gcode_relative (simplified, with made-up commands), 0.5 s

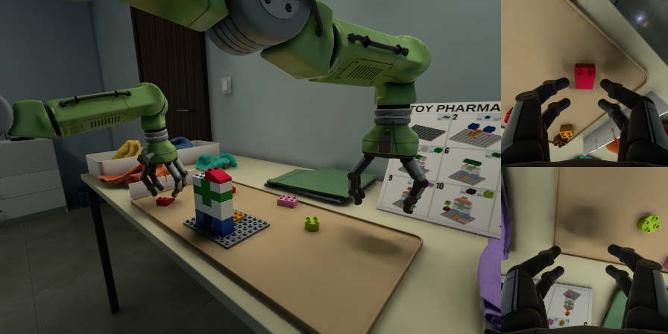R 619 -280 842, 0 0 -100, -28 96 0, 70, tips 18 -43 147, 18 43 147, -18 43 146, -18 -42 147. L 378 224 802, 11 9 -99, -61 79 0, 46, tips 18 31 147, 18 -31 147, -18 -31 147, -18 31 147. Base. Camera 118 -455 1031, 63 74 -24, 75 -66 -3

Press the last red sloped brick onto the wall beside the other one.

T1 G91 G1 X-0.4 Y66.2 Z4.6 A0.0 B0.0 C0.0 S69.6
T2 G91 G1 X-0.3 Y-0.5 Z-12.6 A0.0 B0.0 C0.0 S27.2
T2 M100 (thumb) 0.0 -8.3 0.0
T2 M100 (index) 0.0 7.5 0.0
T2 M100 (middle) 0.0 9.4 0.0
T2 M100 (ring) 0.0 -9.0 0.0
